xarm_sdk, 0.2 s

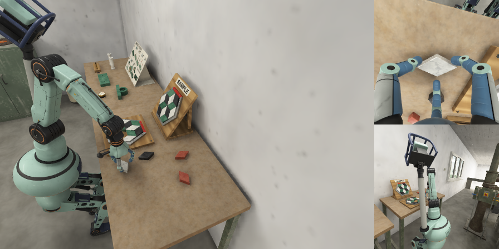R 280 -271 35, 0 0 -100, 30 95 0, 66, tips 0 -41 147, 36 20 147, -36 20 147. Base. Camera 283 -1029 871, 33 70 -63, 92 -40 3
arm.set_servo_cartesian([280.2, -271.1, 34.9, -179.9, -0.1, 162.4])
arm.set_gripper_position(397)
arm.move_thumb(0.0, -41.2, 146.7)
arm.move_index(35.9, 20.4, 146.6)
arm.move_middle(-35.5, 20.5, 146.9)
base.move(0.0, 0.0, 0.0)

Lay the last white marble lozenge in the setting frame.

arm.set_servo_cartesian([280.3, -271.2, 25.8, -179.9, 0.0, 162.4])
arm.set_gripper_position(395)
arm.move_index(35.6, 20.2, 146.6)
arm.move_middle(-35.6, 20.6, 146.9)
base.move(0.0, -0.1, 0.0)
